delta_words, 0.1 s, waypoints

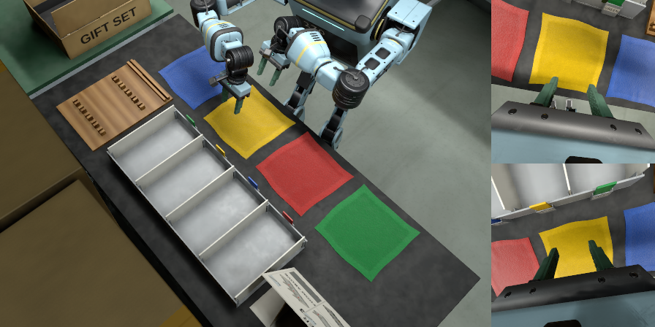R -54 1318 993, -16 98 -14, -65 0 76, 57. L 73 1316 1114, -31 91 -26, -65 -1 76, 56. Base. Camera 1479, 0 87 50, 100 0 0

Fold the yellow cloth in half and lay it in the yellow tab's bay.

R left 1 down 12 near 1 ccw 1 L down 12 near 2 B499500500
